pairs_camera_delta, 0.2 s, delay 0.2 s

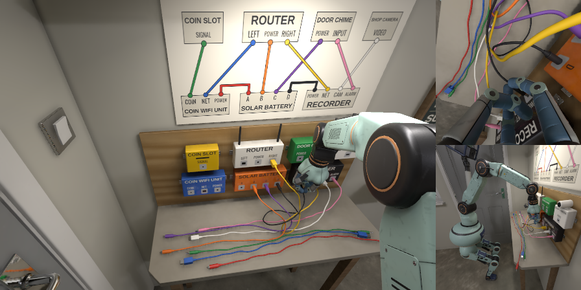R 318 170 726, -2 78 63, -12 -63 77, 12, tips 0 27 100, 6 4 145, -6 3 145. Base. Head -8 34. Camera 1428, 0 -83 -56

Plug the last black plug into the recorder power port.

position x=+3 y=+2 z=+6 rotation rx=+0.1 ry=+0.3 rz=-0.4 grip=+8 thumb thumb_x=+0 thumb_y=+0 thumb_z=+0 index index_x=-20 index_y=-2 index_z=-12 middle middle_x=+19 middle_y=-2 middle_z=-11 | head pan=+0.1 tilt=+0.1
